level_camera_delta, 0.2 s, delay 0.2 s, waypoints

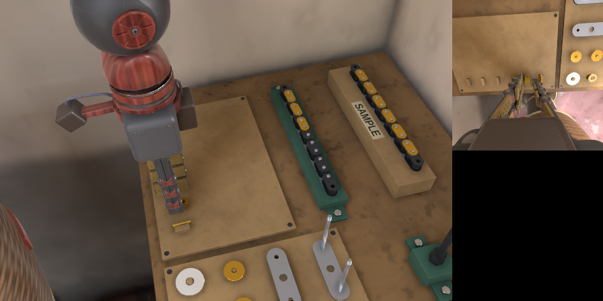R -98 478 335, 1 100 0, 22 0 -98, 23. Base. Camera 1281, -4 76 65, 100 6 0

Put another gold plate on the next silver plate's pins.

R500511501500499500500 B500500500
